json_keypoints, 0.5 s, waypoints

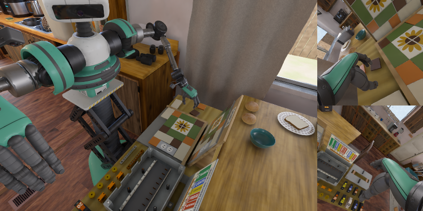R 408 -435 1291, 0 -1 -100, 100 0 0, 96, tips 15 -12 123, 21 106 124, 4 106 125, -13 107 122, -28 104 102. L 429 354 852, 7 1 -100, -100 0 -7, 57, tips 15 -11 124, 24 -82 125, 7 -82 126, -10 -40 66, -21 -39 59. Base. Camera 680 -458 1556, -39 64 -66, 85 53 2
{"right": {"points": [407.4, -434.5, 1411.2, 350.0, -435.1, 1290.9, 466.0, -435.1, 1291.4], "thumb": [14.9, -12.0, 123.1], "index": [21.1, 105.6, 124.2], "middle": [3.9, 106.3, 125.3], "ring": [-12.5, 106.7, 121.6], "little": [-28.2, 104.4, 102.2]}, "left": {"points": [420.7, 352.2, 971.4, 390.3, 353.8, 849.1, 466.8, 353.7, 854.1], "thumb": [14.9, -10.7, 124.5], "index": [23.9, -82.3, 125.4], "middle": [6.5, -82.4, 125.7], "ring": [-9.7, -39.9, 66.2], "little": [-20.9, -39.3, 59.4]}, "base": [0.0, 0.0, 0.000]}

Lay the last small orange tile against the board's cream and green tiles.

{"right": {"points": [407.6, -434.6, 1411.0, 350.2, -435.2, 1290.8, 466.2, -435.2, 1291.3]}, "left": {"points": [490.8, 426.2, 956.9, 452.1, 427.1, 837.0, 528.9, 427.4, 836.8], "thumb": [15.0, -10.4, 124.5], "index": [23.8, -82.5, 125.4], "middle": [6.5, -81.8, 125.8], "ring": [-9.7, -40.3, 65.7], "little": [-20.7, -39.3, 59.5]}}
